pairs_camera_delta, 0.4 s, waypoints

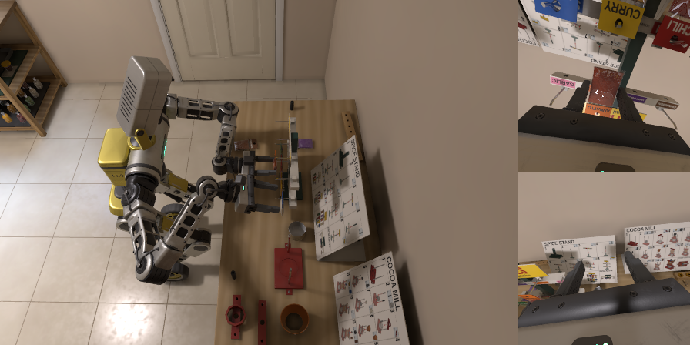R 48 79 1113, 94 17 28, 5 77 -63, 72. L 58 -25 1412, 100 2 -6, 5 -84 55, 49. Base. Camera 1402, -4 -54 -84

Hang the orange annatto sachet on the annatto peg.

R: position x=+0 y=+0 z=+0 | L: position x=+23 y=+2 z=+2 rotation rx=+0.1 ry=+0.0 rz=+0.1 grip=-2 | base forward=+0 left=+0 turn_left=+0.0
